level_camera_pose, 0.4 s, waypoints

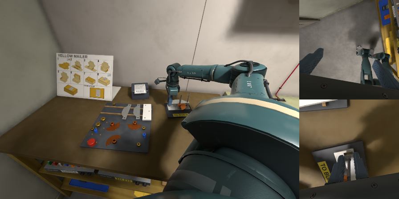R 123 449 573, -1 100 0, -5 0 100, 20. L -559 140 -150, 0 100 0, 67 0 74, 110. Base. Head -48 37. Camera 499, 0 60 80, 100 0 0
R531612393499600500495500600020 L360535212500600500567500574110 B500500500 E500500

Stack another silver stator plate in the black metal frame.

R531612393499600500495500600035
